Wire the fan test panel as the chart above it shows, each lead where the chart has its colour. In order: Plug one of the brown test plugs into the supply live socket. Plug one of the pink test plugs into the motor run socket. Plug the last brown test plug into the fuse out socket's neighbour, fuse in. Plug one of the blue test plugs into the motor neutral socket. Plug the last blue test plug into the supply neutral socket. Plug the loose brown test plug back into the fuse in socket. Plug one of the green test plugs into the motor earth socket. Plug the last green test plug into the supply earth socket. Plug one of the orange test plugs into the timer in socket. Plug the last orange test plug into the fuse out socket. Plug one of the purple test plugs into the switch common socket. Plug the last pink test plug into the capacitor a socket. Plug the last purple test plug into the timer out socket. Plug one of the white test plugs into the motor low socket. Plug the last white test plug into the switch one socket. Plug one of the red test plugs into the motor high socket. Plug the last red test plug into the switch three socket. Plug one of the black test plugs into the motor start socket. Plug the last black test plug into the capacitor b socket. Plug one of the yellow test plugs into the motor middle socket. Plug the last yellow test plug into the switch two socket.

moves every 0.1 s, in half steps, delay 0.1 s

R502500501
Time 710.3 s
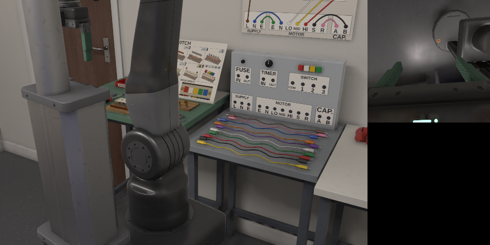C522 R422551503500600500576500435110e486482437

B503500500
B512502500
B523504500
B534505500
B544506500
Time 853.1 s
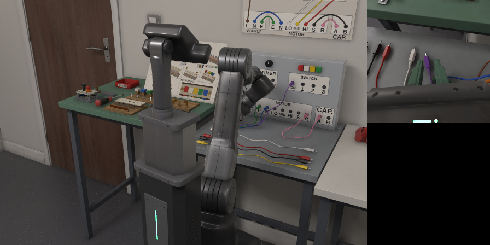C522 R540655639432571519527500596021e538570556

hold
hold
R497504497500494500500
R490512497500488500500
R484522497500486500500
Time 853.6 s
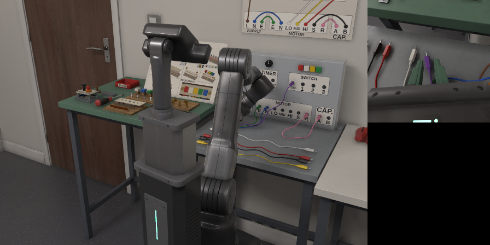C522 R539656640431571516523500597021e538571558

R482526498501484498500
R488522498
R494514498
hold
hold
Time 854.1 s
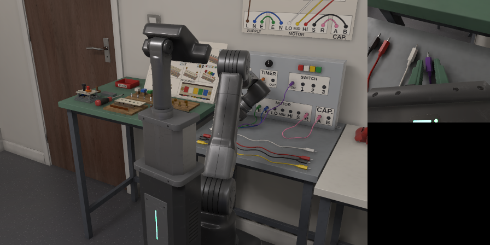C522 R536661639431571511516500599021e538573561

R501498498500500500479
hold
hold
R499500497
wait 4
R499494497500502500500
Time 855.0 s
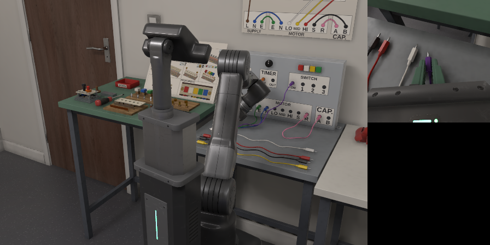C522 R537661639431571511516500599012e538573561

R501484498500506500500
R503466497500516500500
R505452497502526501500
R509444499502532501500
R515442500500534500500
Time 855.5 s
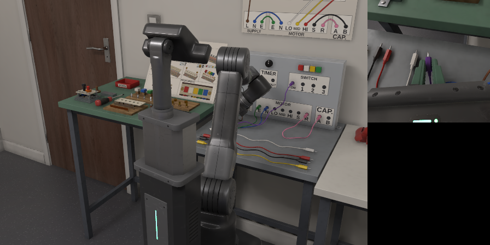C522 R538652639434571524534500594012e536567552

R518444502500536500500
R520446504500536500500
R522448505500536500500
R523448505500538500500
R526450504500538500500
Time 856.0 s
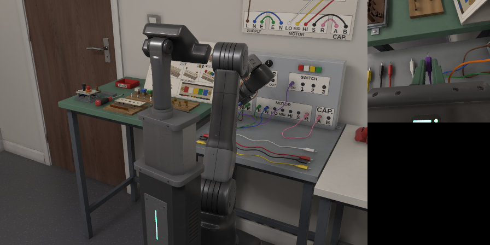C522 R544637641446571545564500577012e531562539

R530454505500536500500
R536460507501536498500
R541462509501536498500
R544464507500536500500
R546468508500538500500
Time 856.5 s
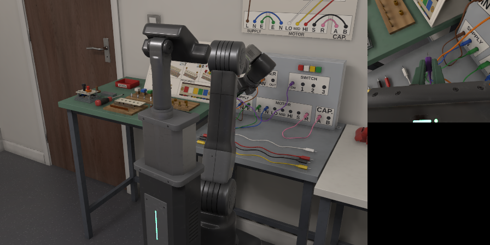C522 R554626643465571561587500550012e528559530

R546470508503538499500
R546470508503536499500
R548470509500536500500
R548470509500538500500
R548472509500538500500
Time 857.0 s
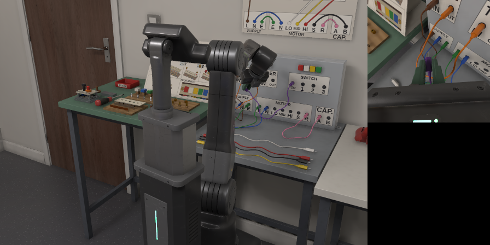C522 R567618646488571569599500516012e526558527

R549474509501536498500
R551478510501536498500
R552482508500538500500
R552484508500538500500
R553486510501538498500
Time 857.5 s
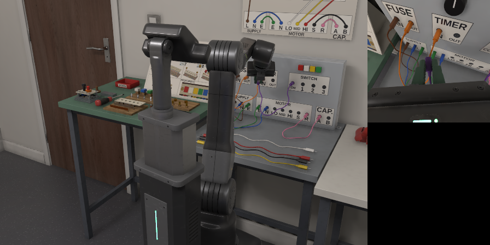C522 R582612649513571569598500481012e527559529

R551492512500536500500
R546500514500536500500
R536510520501534498500
R525518520501528498500
R515516513500520500500
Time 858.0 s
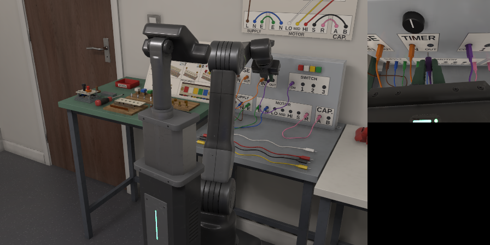C522 R593614654535571561587499451012e529561538

R508508507502512501500
hold
hold
R499498497
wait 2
R502500501
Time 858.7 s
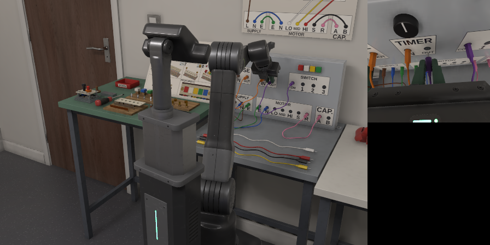C522 R594615656538571559584500446012e529562540

R503500505498502499500
R504498508
R506498508500500500500
R508498509
R507498511
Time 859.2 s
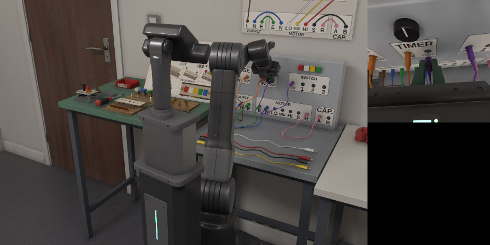C522 R595615658538571558584500446012e530563543

R508498513
R512498516
R512500516
R514500517
R510500514
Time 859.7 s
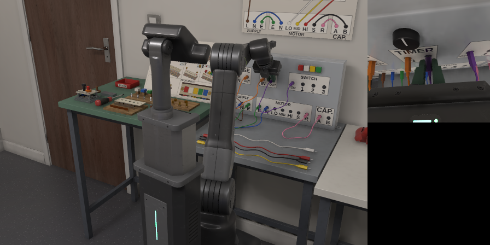C522 R597615660538572558584500446012e531564546

hold
hold
R505498506
R502498501505500497510
R502498501503500499509
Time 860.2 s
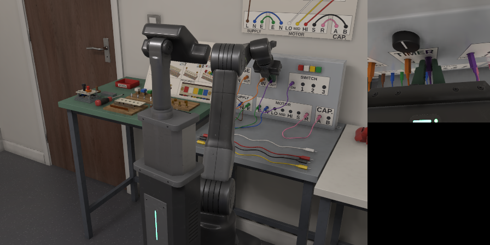C522 R597615660538572558584500446012e531564546

R502498501503500499500
hold
hold
hold
hold
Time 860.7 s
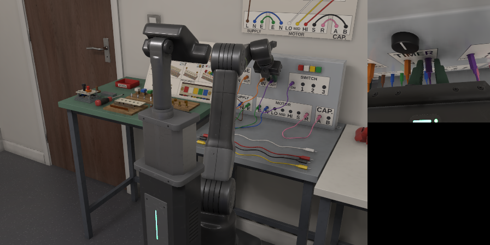C522 R597615661538572559584500445021e531564546

R497492495500496500500
R494484492500492500500
R486472483500484500500
R476464478500474500500
R461474471500468500500
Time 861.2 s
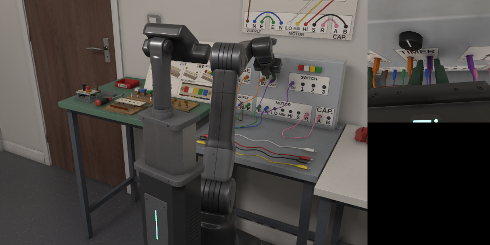C522 R594610658530572563590500457021e530562541

R447492469500464500500
R436510465500462500500
R427524465502462501500
R423532465502462501500
R425536466500462500500
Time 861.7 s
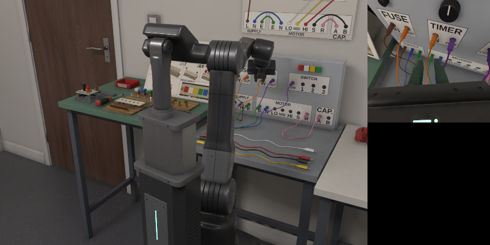C522 R576614649507571570600500491021e526559528

R429542467498462499500
R432548468497462501500
R436552469499460502500
R438554470500460500500
R438556472500462500500
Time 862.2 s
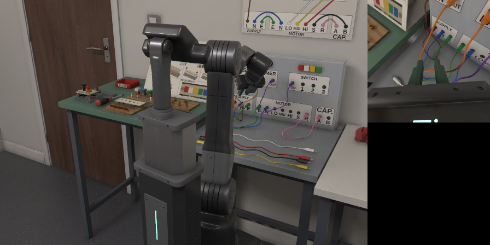C522 R558628640481571568596499527021e524558523

R438558472499462502500
R438558470499462502500
R440556471500462500500
R440556471500462500500
R443556474500462500500
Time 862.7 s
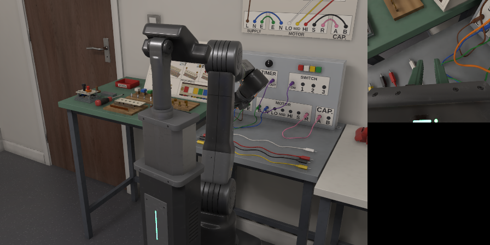C522 R541644633458571557580499560021e525558526

R454550481500464500500
R466544489497470501500
R480530496497480501500
R492516500500488500500
R498506499
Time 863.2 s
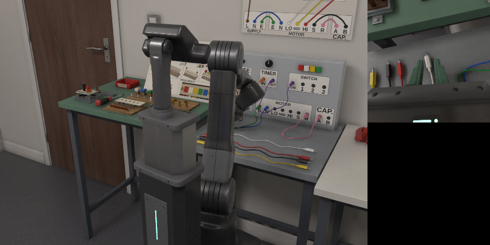C522 R532654630446571545564500577021e528560534

hold
hold
hold
R496506501500494500500
R491514503500488500500
R487524507500484500500
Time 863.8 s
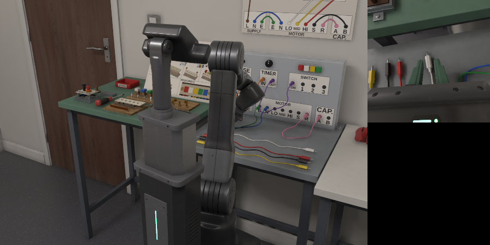C522 R531656631443571542560500580021e529561537

R486528506500484500500
R488522505500490500500
R495512503
R498506499
hold
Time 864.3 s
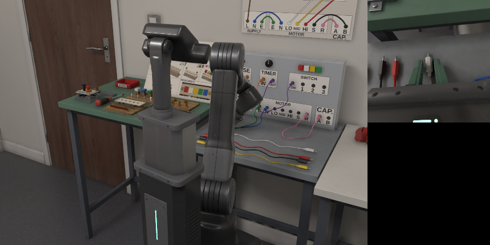C522 R529661632440571538553500585021e530563543

hold
R501498498500500500479
hold
hold
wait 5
R499492497500502500500
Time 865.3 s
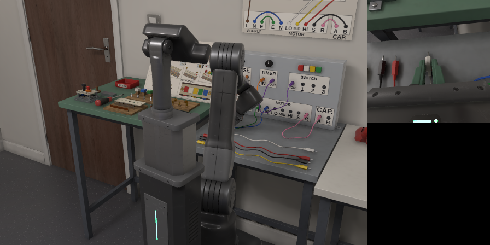C522 R529661632440571538553500585012e530563543

R501484496500508500500
R506468495502516501500
R511452497502524501500
R525444500500532500500
R539446504500536500500
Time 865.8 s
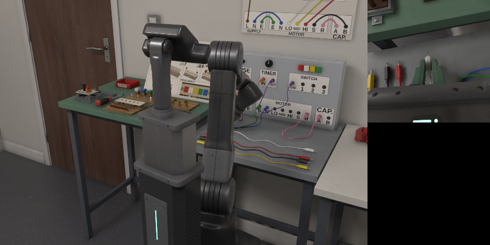C522 R532652632448571548568500573012e527560533

R550448507500538500500
R556450509500538500500
R558452510501538498500
R557452512501538498500
R555450511500536500500
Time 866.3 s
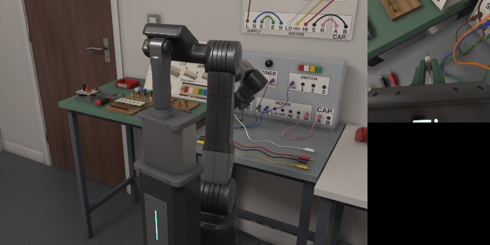C522 R547638635469571563590500544012e524558523

R558452510500536500500
R558452510501538498500
R558452510501538498500
R558454510500538500500
R560456510500538500500
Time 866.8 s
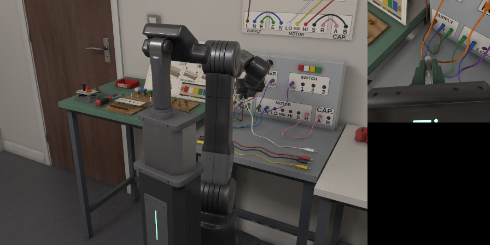C522 R564625638493571570599500510012e523557519

R560458510501538498500
R562462511501538498500
R565468512500536500500
R569472513500536500500
R569480513500538500500
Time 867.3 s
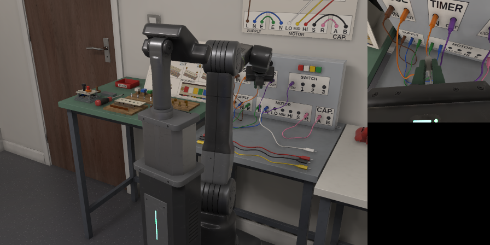C522 R581615641518571568597500475012e524558523

R566490517503538499500
R559514525503534499500
R549540530500530500500
R535568530500522500500
R519588525501512498500
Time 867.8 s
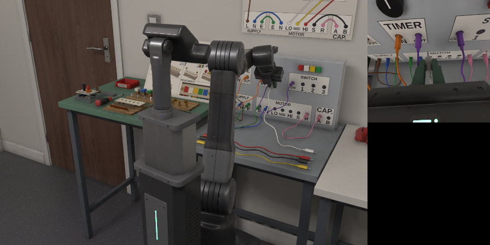C522 R596623649537571560585500448012e529561536

R509598518
R504598514
R502582507
R501564504
R499538502
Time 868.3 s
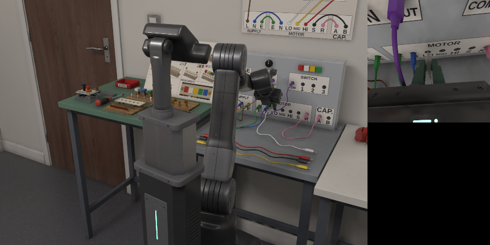C522 R598647653538571559584500446012e533565547

R500518500
hold
R501500498
hold
hold
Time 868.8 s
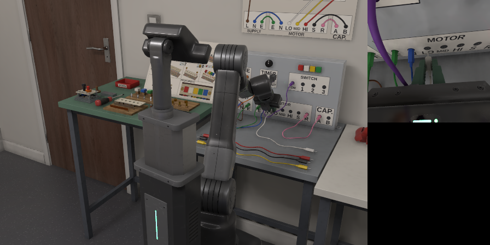C522 R598649653538571559584500446012e534565548

hold
hold
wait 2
R500498500
R503498505500502500500
R504498508
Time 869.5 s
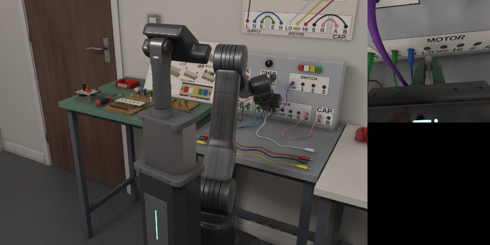C522 R598649653538571559584500446012e534566549

R506498508
R508498509
R509498511
R510498514
R512500516
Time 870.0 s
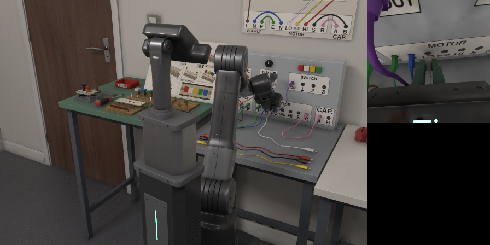C522 R600649656539571559584500445012e535567552

R512498516
R513500519
hold
hold
R509498511
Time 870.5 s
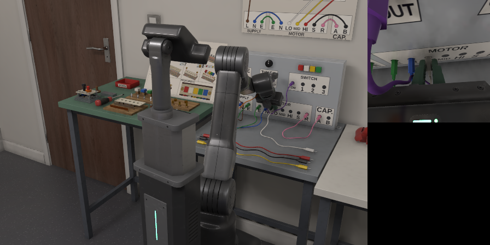C522 R601649658538572558584499445012e535568553

hold
hold
R506498506
R503498503505500497510
R502498501504500499509
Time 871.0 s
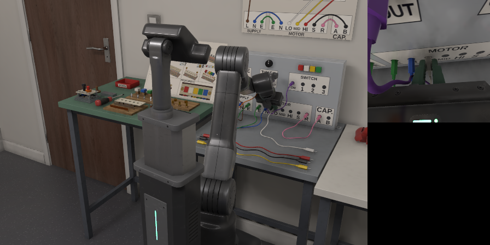C522 R601649658538572558584500445012e535568553

R503498503503500499500
hold
R501498498
R498492493500502500500
R495484488500508500500
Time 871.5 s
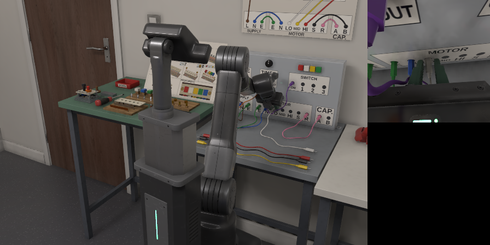C522 R601649658539571558583500445021e535568553

R491468476501516498500
R489450463501526498500
R486434450502532501500
R483422442502536501500
R478416436500538500500
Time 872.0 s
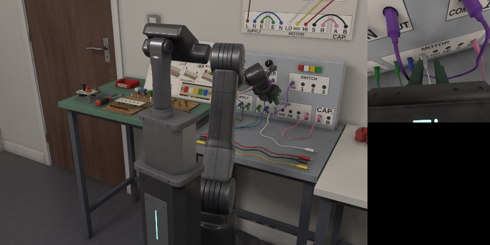C522 R598634647552571548567500426021e529562542

R477418434498538499500
R479434428500538500500
R485456422500540500500
R504488413497540501500
R520516410499538502500
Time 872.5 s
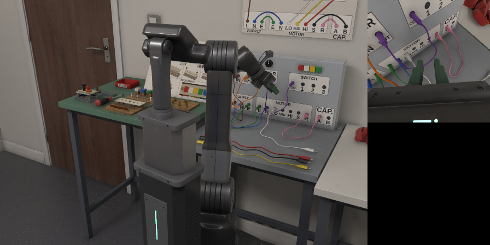C522 R594620627566571525536500407021e524559529

R531540409500540500500
R535550410498540499500
R535556415498538499500
R535558415500538500500
R533560416500540500500
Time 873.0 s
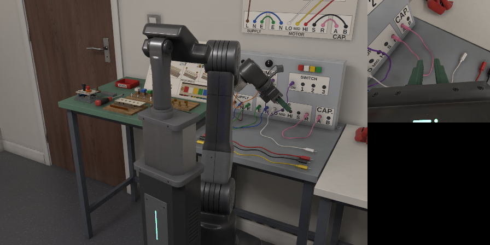C522 R604634602571571500499500400021e525558527

R533558416500540500500
R532558418499538502500
R531558422497538501500
R527554439498536499500
R522546457500530500500
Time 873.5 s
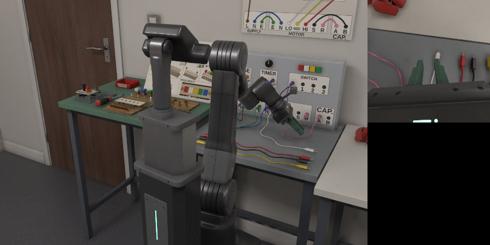C522 R613650582566571474463500407021e531560533

R514530475500520500500
R506516489500512500500
R501506498
hold
hold
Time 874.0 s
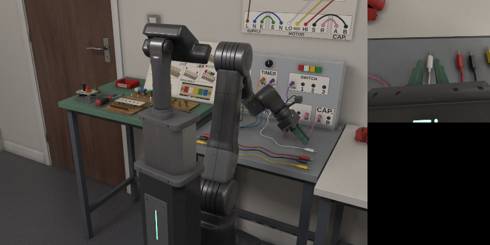C522 R615655579562571467454500411021e534562537

R503504497500506500500
R507512492500512500500
R512524489500518500500
R512528489500518500500
R509524492500512500500
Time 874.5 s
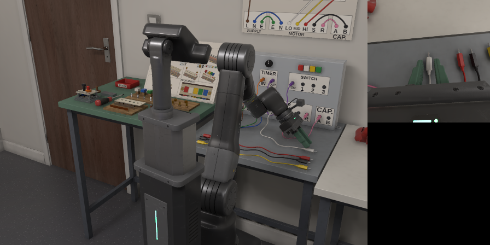C522 R617659577558571460444499417021e538564542

R504514495
R501506498
hold
hold
R499498497500500500479
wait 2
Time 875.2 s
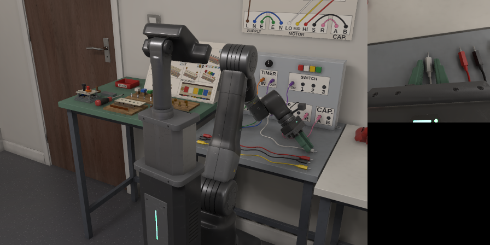C522 R618661576557571459442499419021e539565544

hold
hold
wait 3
R498492499501496498500
R497482501501492498500
R497466503500482500500
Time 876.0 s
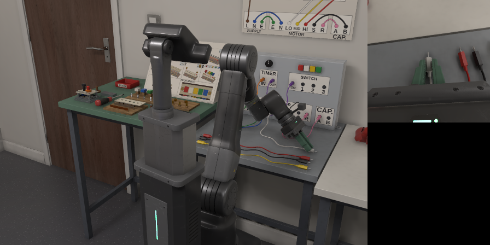C522 R618660576558571460443500417012e538564542

R497452510500474500500
R497448524500468500500
R500450540500462500500
R503452549500462500500
R504454554500462500500
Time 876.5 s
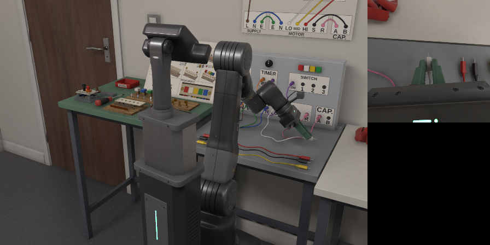C522 R617648583567571478470500405012e532560532

R503456556502462501500
R503458556502460501500
R503456556500460500500
R503456556500462500500
R503456556500462500500
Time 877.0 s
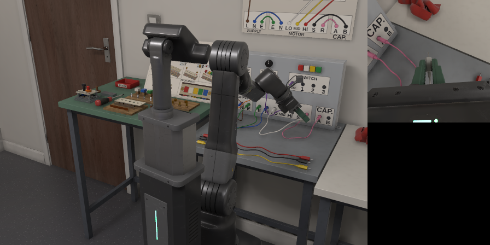C522 R618636599570571504506499400012e529559528

R503456556500462500500
R504456554502462501500
R504458554502462501500
R502456555500462500500
R502456555500462500500
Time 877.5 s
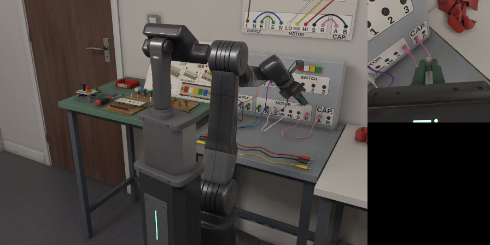C522 R619624615564571529542500409012e529559528

R502458555500460500500
R502460555500460500500
R504464554500462500500
R507474550500462500500
R510494543500464500500
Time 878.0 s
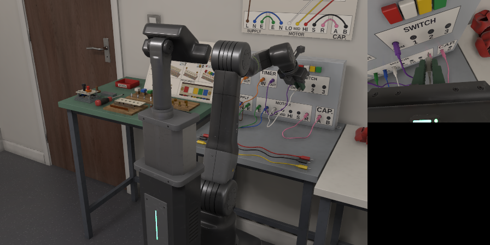C522 R620613631549572550572500431012e533560533

R512508535500470500500
R510512522500478500500
R505508510500488500500
R501502503
hold
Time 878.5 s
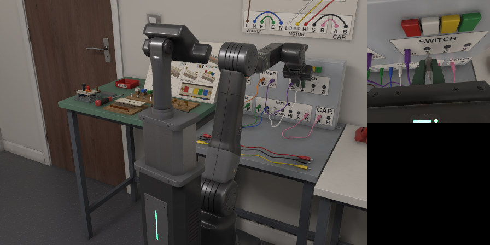C522 R623615638537572559585500447012e538562537

hold
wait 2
R500498500500498500500
R501500504
R504500508
R505498510
